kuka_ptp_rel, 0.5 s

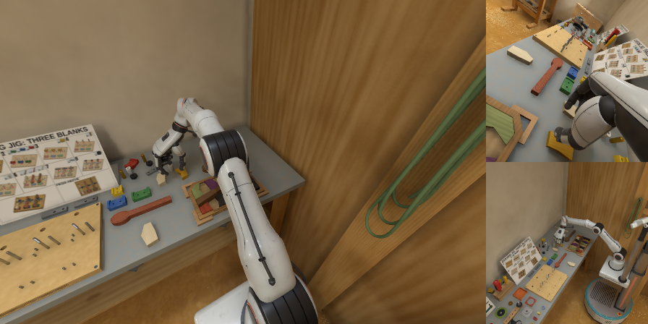R joints 3 49 55 6 100 -130, 724 94 69, -6 -1 -100, 0 100 -1, 29, tips 21 31 176, 22 101 178, 9 61 105, -14 57 94, -30 56 85. Torso joints 469. Base. Camera 16 116 672, 66 -36 -66, -48 -88 0

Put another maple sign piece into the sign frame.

PTP_REL {A1 -4.67, A2 6.54, A3 -8.04, A4 2.94, A5 -5.22, A6 6.70}
GRIP(29.1)
